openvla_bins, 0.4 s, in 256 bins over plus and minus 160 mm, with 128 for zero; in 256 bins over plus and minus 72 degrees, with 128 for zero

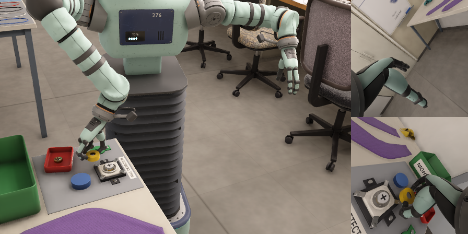R -237 113 1119, -3 86 51, -72 33 -61, 18, tips 13 18 92, 14 61 92, 6 37 54. L 353 -105 1264, -4 86 51, -21 -50 84, 81, tips 13 10 103, 18 -89 104, 3 -89 105. Base. Camera 718, 4 -86 -51

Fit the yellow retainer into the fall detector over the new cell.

162 137 125 128 150 142 12 128 128 128 128 128 128 128 129 128 129 129 128 128 128 128 255 128 128 128 128 128 128 128 128 128 128 128 128
